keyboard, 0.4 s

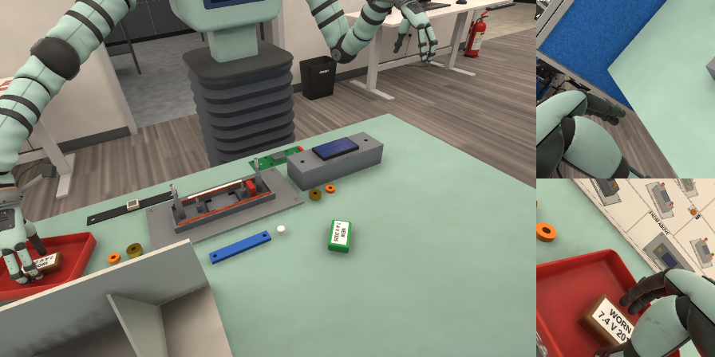R -459 418 349, 1 100 -1, 39 -1 -92, 51, tips 13 8 105, 18 71 105, 3 71 105. L 338 239 798, 0 100 0, -40 0 92, 81, tips 13 10 103, 18 -89 104, 3 -90 105. Base. Camera 1293, -5 60 80, 100 9 0

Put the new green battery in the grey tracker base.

R> d7 r41 w1 q2
